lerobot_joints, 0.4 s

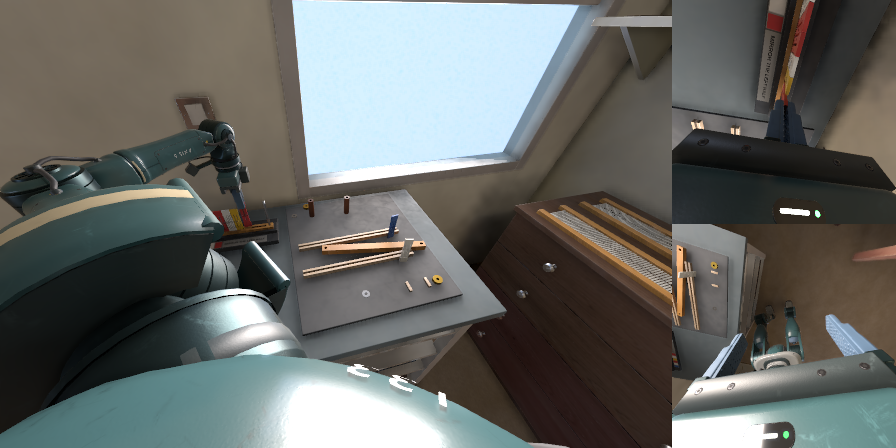R joints 149 30 -117 91 -41 98 -128, 390 -146 472, 0 0 -100, 0 -100 0, 110. L joints 110 108 -110 86 -96 89 -52, 247 657 140, -1 0 -100, 51 86 0, 3. Torso joints 454. Base. Head 47 42. Camera 86 61 549, 51 54 -67, 73 -68 0
{"right_j1.pos": 149.5, "right_j2.pos": 30.3, "right_j3.pos": -117.0, "right_j4.pos": 91.2, "right_j5.pos": -41.0, "right_j6.pos": 98.1, "right_j7.pos": -128.0, "right_grip.pos": 100, "left_j1.pos": 110.1, "left_j2.pos": 108.4, "left_j3.pos": -109.8, "left_j4.pos": 85.9, "left_j5.pos": -96.4, "left_j6.pos": 89.4, "left_j7.pos": -52.2, "left_grip.pos": 3, "t1.pos": 454.5, "forward.pos": 0.0, "left.pos": 0.0, "turn_left.pos": 0.0, "pan.pos": 47.0, "tilt.pos": 42.0}

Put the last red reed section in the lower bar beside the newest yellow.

{"right_j1.pos": 149.5, "right_j2.pos": 30.3, "right_j3.pos": -117.0, "right_j4.pos": 91.2, "right_j5.pos": -41.0, "right_j6.pos": 98.1, "right_j7.pos": -128.0, "right_grip.pos": 100, "left_j1.pos": 109.7, "left_j2.pos": 108.5, "left_j3.pos": -110.7, "left_j4.pos": 85.4, "left_j5.pos": -96.2, "left_j6.pos": 88.1, "left_j7.pos": -52.6, "left_grip.pos": 0, "t1.pos": 454.5, "forward.pos": 0.0, "left.pos": -0.1, "turn_left.pos": 0.0, "pan.pos": 47.0, "tilt.pos": 42.0}
